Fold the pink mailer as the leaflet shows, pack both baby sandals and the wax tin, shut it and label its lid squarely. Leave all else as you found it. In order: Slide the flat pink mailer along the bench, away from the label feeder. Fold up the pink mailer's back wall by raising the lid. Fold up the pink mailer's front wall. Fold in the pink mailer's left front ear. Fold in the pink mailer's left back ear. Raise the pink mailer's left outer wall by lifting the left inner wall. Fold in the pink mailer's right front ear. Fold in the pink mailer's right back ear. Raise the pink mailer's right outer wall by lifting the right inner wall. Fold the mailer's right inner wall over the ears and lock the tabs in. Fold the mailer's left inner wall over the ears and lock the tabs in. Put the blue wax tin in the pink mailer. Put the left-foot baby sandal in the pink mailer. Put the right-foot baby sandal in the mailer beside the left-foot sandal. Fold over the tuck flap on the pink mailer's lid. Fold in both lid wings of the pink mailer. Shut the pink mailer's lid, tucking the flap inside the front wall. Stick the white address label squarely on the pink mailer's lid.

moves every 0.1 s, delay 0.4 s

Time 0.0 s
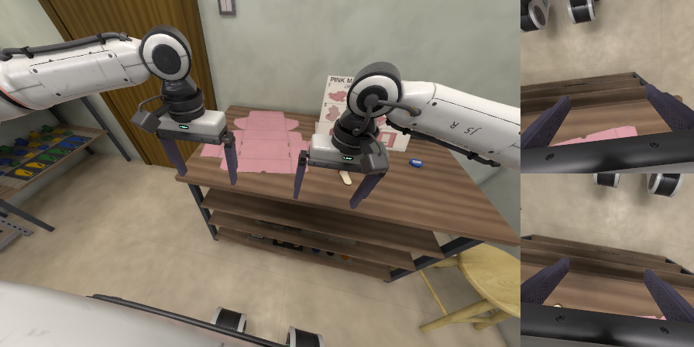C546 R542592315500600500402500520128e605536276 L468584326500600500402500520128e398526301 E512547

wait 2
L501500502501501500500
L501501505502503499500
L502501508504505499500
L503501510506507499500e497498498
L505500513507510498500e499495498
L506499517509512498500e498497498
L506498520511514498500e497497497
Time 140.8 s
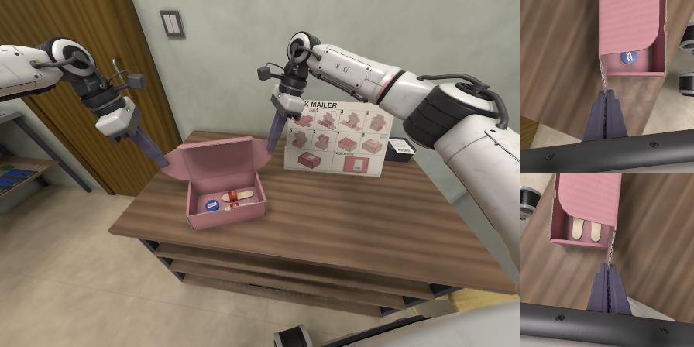C543 R508581366473596495488502599002e578531315 L433581347525596511545498411002e396515266 E486543

R487500498500536500500 L514500505500466500500
R485500501501536500500 L514500507500466500500
R484500502501535500500 L514500509500466500500
R483500503501535500500 L515501511500466500500
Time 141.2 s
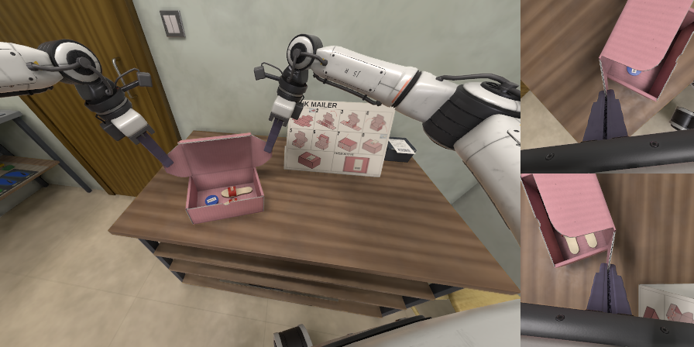C543 R506581364475596509539501592002e582529314 L436581348516596521582499443002e398507264 E486543

R483501504502535500500 L514502510502467500500
R486505500508529503500e488493501 L512507503510475501500e515486500
R491509495515521505500 L508512496519484503500e499486491
R498513489519512505500 L506515490523492504500e494488488
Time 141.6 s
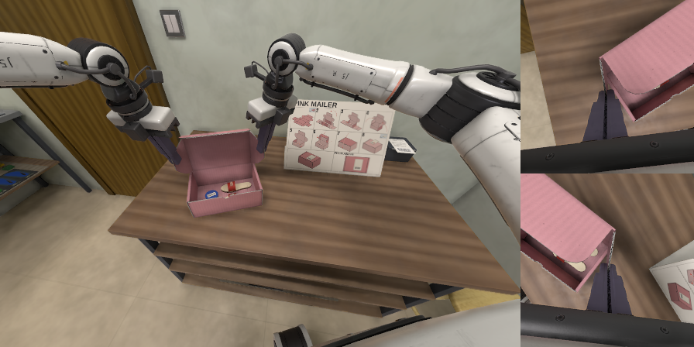C543 R500581365485597521582501557002e574526315 L441581351502596526600500493002e408501268 E486543

R502516488520504505500 L504517489523497505500e500489491
R504518487521501505500 L502518488522500505500
R504518488522501505500 L502519488521500505500
R502518490522500505500 L501520490521499505500
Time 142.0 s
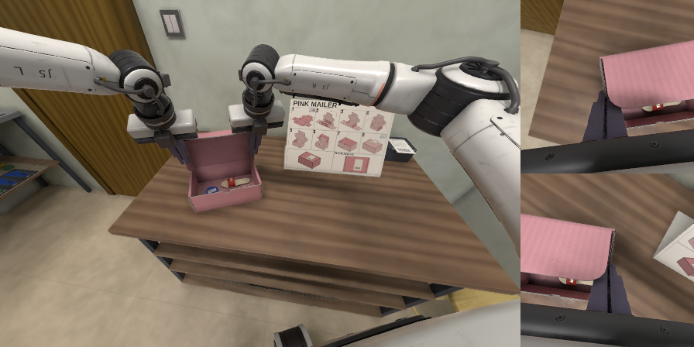C543 R495584364491590543598500522002e575525315 L446584351488589544596500526002e411495266 E486543

R501515493519500504500 L502517493517500503500e495532519
R501511495514501503500 L502512495512500502500e490534515
R500506498508501502500 L501507498506500500500e493522508
R499502500504500501500 Le495508501
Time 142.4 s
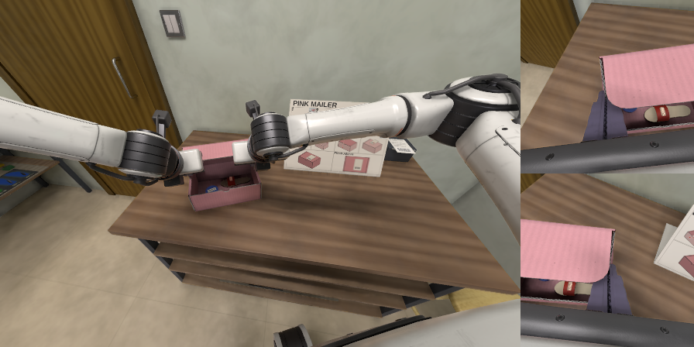C543 R496591358484569571598502521002e581532315 L447591346481567572597499526002e413497269 E486543

hold
hold
R499499502501500500515
R500498501
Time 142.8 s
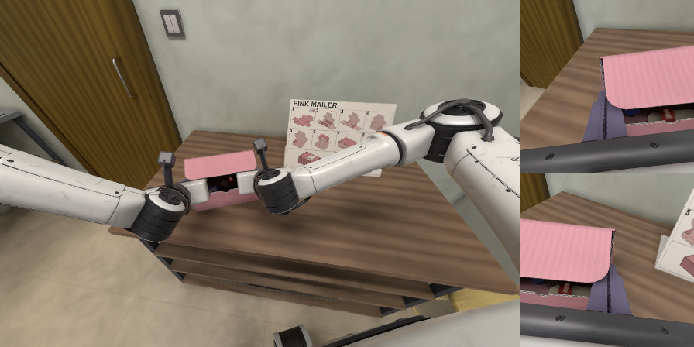C543 R497596356481554582598502521002e580537315 L448596344479553582597498526002e410508273 E486543

R502492492 L501501499
R506485482501499500500
R519482483498494499500
R531481491494489496539e552477479 L500501500
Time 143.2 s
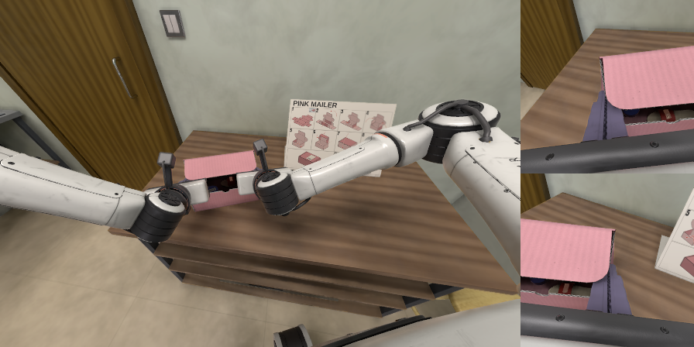C543 R496596356481554582598502521002e580537315 L447595345479553582597498526002e410507273 E486543

R528479502488484492500
R517477512484479489500
R504473517482478489500e520479483
R492470518481479488500e493483500
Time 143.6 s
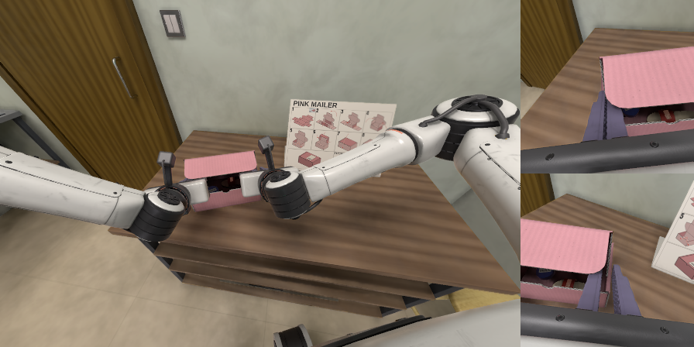C543 R503589350477556579596501527027e593531311 L448595344480553582597498525002e410507273 E486543

R484473515482476487500
R479477510484472486500
R474484504488469487500
R469493497492466488500
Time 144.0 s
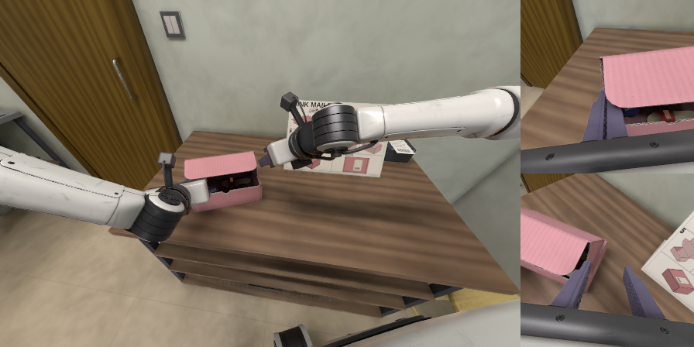C543 R508578356468577555584497555056e602520304 L448595344480553582597498526002e410507273 E486543

R467500493495465489500
R466503491497465490500
R467505491499466491500
R470505492499468492500
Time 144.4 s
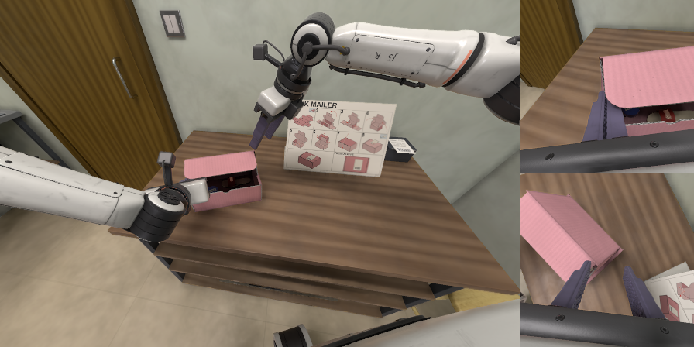C543 R498569359469592521551498586056e582516311 L448595344480553582597498525002e410507272 E486543

R476507494499474494500
R483513496499483496500
R491516498500490498500
R497518500501496499500
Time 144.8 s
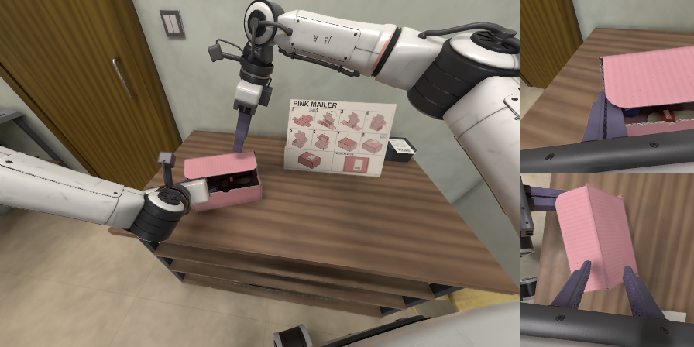C543 R483570355477597502500498600056e558517314 L448595344480553582597498525002e410507272 E486543

R500514501
hold
hold
hold
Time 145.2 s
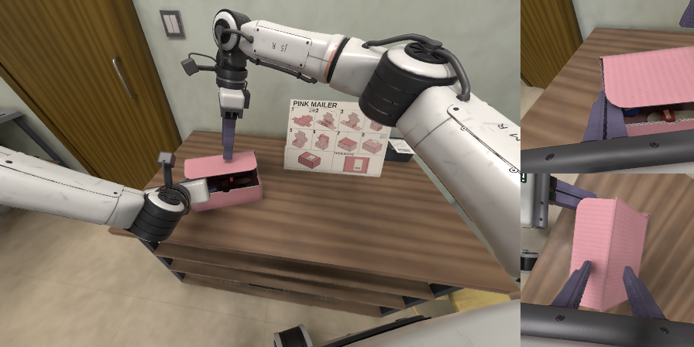C543 R476576353483598495476500597056e549521314 L448595344480553582597498525002e410507272 E486543

L499500501499499500515
L500499501e493505499
L502494492e488506496
L502487483499501499500e486497490
L493484479497510500500e464493471
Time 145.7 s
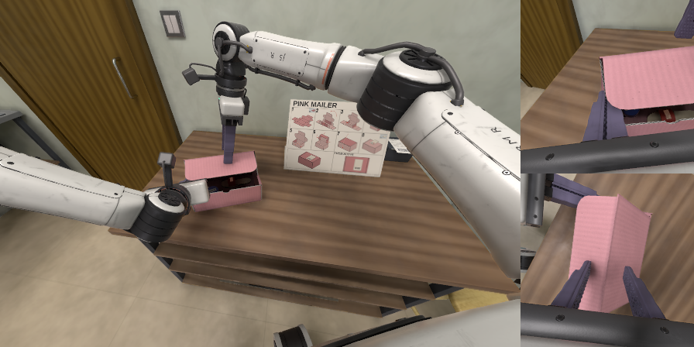C543 R476578353483598496476500597056e550521315 L448595344479553582597498525002e410507273 E486543

L482485480494520501500e436498445
L475489485492526501500e430506427
L473494490491529501500e445506424
L481495496494525501500
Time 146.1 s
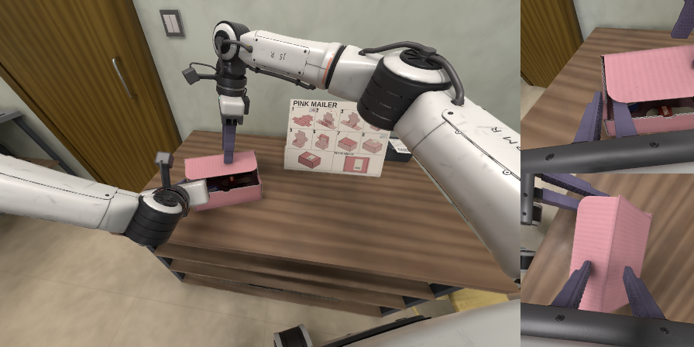C543 R476578353483598496476500597056e550521314 L448592339482555582597498523017e401507266 E486543

L491495501497518501500
L495497504498513502500e501489489
L495498504498512502500e500495494
L495499504498511501500e498500495
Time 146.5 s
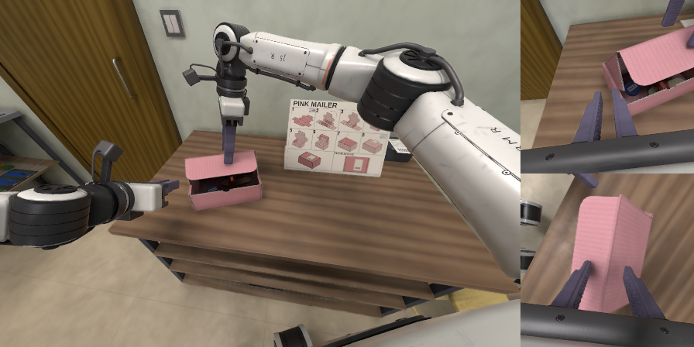C543 R477578353483599496476500597056e550521315 L437588334512564576599500485017e378509238 E486543

R500501500 L495498504498511501500e497502496
L495498504498511502500e498503498
L497497505499512502500e498505500
L498497506499512501500e494516501
